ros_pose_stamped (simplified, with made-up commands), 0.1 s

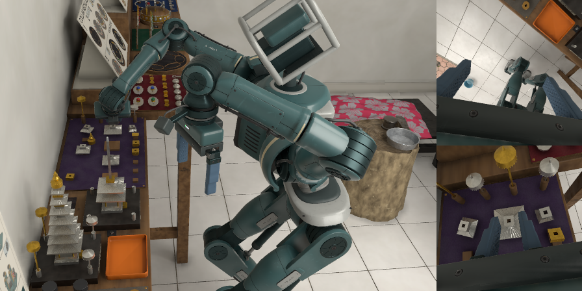R 523 -304 63, 4 -69 -73, -100 -6 0, 28. L 323 383 337, 2 3 -100, 37 -93 -2, 110. Base. Camera 423 1172 923, -15 -82 -55, -99 14 6
right_pose: {position: {x: 0.5233, y: -0.3041, z: 0.0632}, orientation: {x: 0.677, y: -0.637, z: 0.268, w: 0.254}}
right_gripper: {position: 0.0279}
left_pose: {position: {x: 0.3227, y: 0.3828, z: 0.3368}, orientation: {x: -0.982, y: -0.189, z: -0.013, w: 0.013}}
left_gripper: {position: 0.1100}
base: {forward: 0.0000, left: 0.0000, turn_left: 0.000}

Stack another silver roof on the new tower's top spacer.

right_pose: {position: {x: 0.5248, y: -0.3198, z: 0.0520}, orientation: {x: 0.649, y: -0.658, z: 0.271, w: 0.270}}
left_pose: {position: {x: 0.3228, y: 0.3826, z: 0.3369}, orientation: {x: -0.982, y: -0.189, z: -0.013, w: 0.013}}
base: {forward: 0.0001, left: 0.0001, turn_left: 0.000}
